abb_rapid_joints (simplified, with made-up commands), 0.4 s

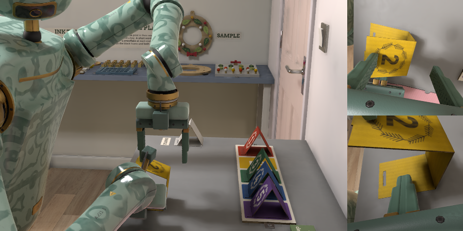R joints 56 45 -59 129 -119 59 -44, 422 -13 709, -2 83 -56, 100 2 0, 0. L joints 146 11 -115 113 -85 74 157, 462 15 809, 1 0 -100, 100 0 1, 83. Torso joints 100. Base. Camera 583 -962 1200, -10 95 -29, 99 10 0
T_ROB_R: MoveAbsJ [56.4,44.7,-58.7,128.9,-119.4,59.1,-44.1], v10, fine, tool0;
T_ROB_R: g_MoveTo 0.0;
T_ROB_L: MoveAbsJ [146.2,11.2,-115.3,113.0,-85.0,74.4,157.2], v10, fine, tool0;
T_ROB_L: g_MoveTo 83.0;
Set_torso [99.9];
Set_base [0.0,0.0,0.0];

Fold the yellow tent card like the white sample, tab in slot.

T_ROB_R: MoveAbsJ [56.5,44.6,-59.1,128.6,-120.1,59.6,-43.9], v10, fine, tool0;
T_ROB_R: g_MoveTo 0.1;
T_ROB_L: MoveAbsJ [142.9,8.6,-118.1,119.2,-90.1,67.2,169.0], v150, fine, tool0;
Set_base [0.0,-0.1,0.0];
